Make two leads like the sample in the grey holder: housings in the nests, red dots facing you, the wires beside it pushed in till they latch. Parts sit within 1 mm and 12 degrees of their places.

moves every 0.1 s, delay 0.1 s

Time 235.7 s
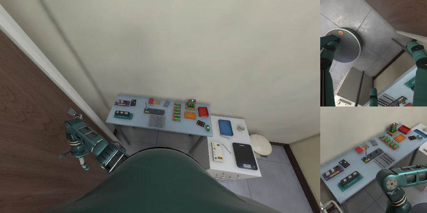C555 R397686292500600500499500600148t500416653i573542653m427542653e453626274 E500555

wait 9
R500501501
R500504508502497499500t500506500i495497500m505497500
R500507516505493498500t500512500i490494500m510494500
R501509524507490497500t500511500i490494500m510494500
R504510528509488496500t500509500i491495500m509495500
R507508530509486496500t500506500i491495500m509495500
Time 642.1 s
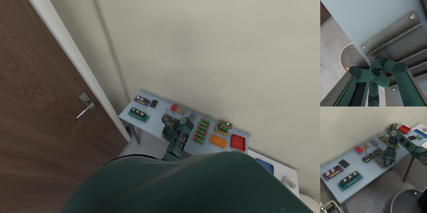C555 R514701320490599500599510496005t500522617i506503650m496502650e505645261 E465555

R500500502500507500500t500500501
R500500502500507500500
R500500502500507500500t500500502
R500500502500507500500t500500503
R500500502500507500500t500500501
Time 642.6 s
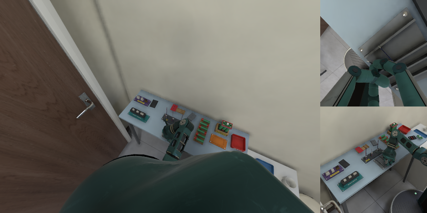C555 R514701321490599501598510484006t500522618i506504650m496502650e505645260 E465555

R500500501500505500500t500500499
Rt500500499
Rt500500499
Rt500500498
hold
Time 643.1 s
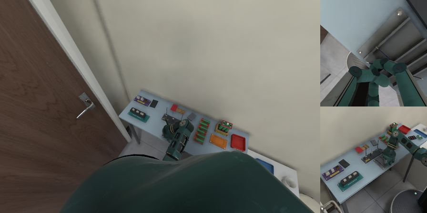C555 R514701322490599502597510477006t500522618i507504651m496502650e504645259 E465555

Rt500500499
Rt500500501
Rt500500502
Rt500500502
R500499500t500500502
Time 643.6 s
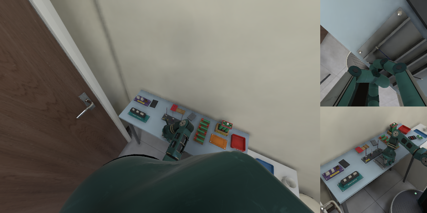C555 R514701322490599502597510477007t500522618i507504651m496502650e504645259 E465555

hold
R500498500t500500499
R500498500
R500498500
R500498500t500500499
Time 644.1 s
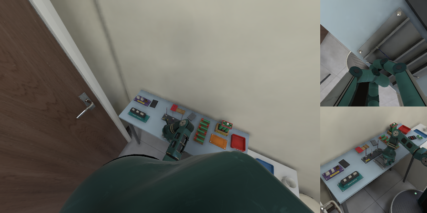C555 R514700322490599502597510477007t500522618i507504651m496502650e504645259 E465555

R500497500t500500499
hold
R500499500t500500501
hold
Rt500500502
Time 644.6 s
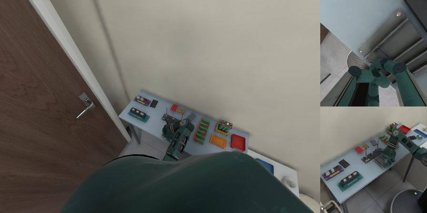C555 R514699322490599502597510477007t500522617i507504651m496503650e504645259 E465555

Rt500500502
Rt500500501
Rt500500499
Rt500499499
hold
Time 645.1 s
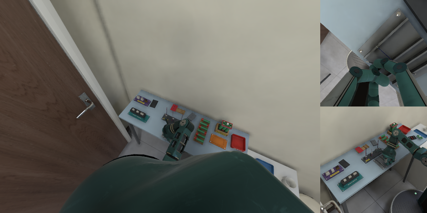C555 R514699322490599502597510477008t500522619i508505651m495503650e504645259 E465555

Rt500500499
Rt500501498
Rt500501499
hold
Rt500500501
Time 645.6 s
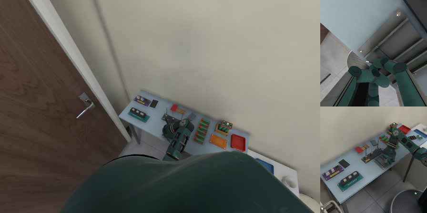C555 R514699322490599502597510477008t500522617i508505651m495503650e504645259 E465555

Rt500500502
Rt500500502
hold
Rt500499499
Rt500499500
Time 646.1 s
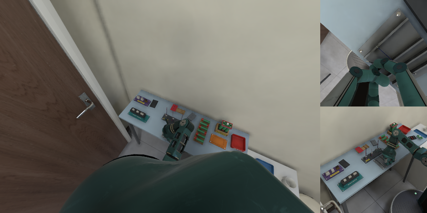C555 R514699322490599502597510477008t500523619i508505651m495503650e504645259 E465555

Rt500499499
Rt500500498
hold
hold
Rt500500501
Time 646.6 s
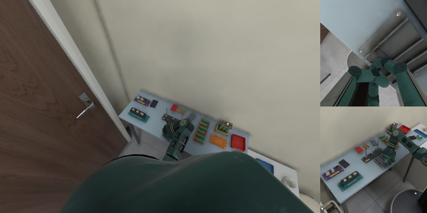C555 R514699322490599502597510477008t500522617i508505651m495503650e504645259 E465555

hold
Rt500500502
Rt500500502
hold
R500498500t500500498
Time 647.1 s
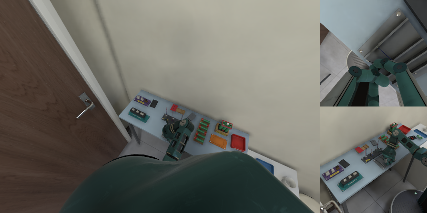C555 R514699322490599502597510477008t500522619i508505651m495503650e504645259 E465555

R500497500t500500499
R499498500501495500500t500500499
R499499500501489500500t500500498
R499500500500485500500t500500499
R499501501500485500500
